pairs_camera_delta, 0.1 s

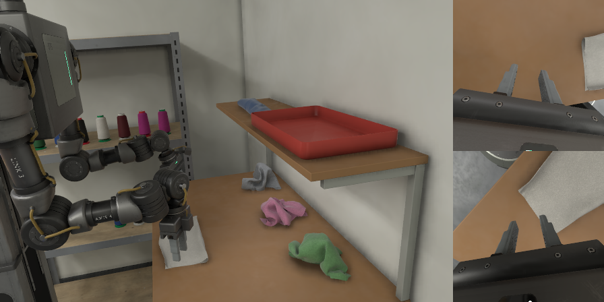R -131 283 915, 7 95 30, 25 -30 92, 39. L -177 142 1296, 36 87 33, -25 43 -87, 39. Base. Camera 592, -7 -95 -30

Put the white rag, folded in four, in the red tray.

R: position x=+4 y=+1 z=+7 rotation rx=-0.6 ry=-7.9 rz=-2.5 | L: position x=+10 y=-8 z=+14 rotation rx=-2.2 ry=-5.9 rz=-5.1
